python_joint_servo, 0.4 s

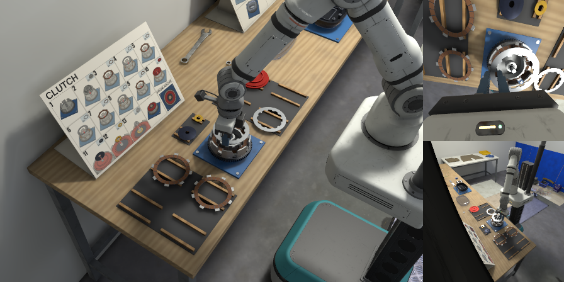R joints -37 31 116 -1 32 21, 460 284 105, 0 0 -100, 28 -96 0, 16. Torso joints 591. Base. Camera 42 1013 1118, 34 -53 -77, -83 -56 2
arm.servo_j([-0.640, 0.539, 2.018, -0.018, 0.566, 0.371])
arm.gripper.move(0.016)
torso.move(0.591)
base.move(0.000, 0.000, 0.000)

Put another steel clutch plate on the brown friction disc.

arm.servo_j([-0.636, 0.589, 2.023, -0.021, 0.512, 0.371])
arm.gripper.move(0.000)
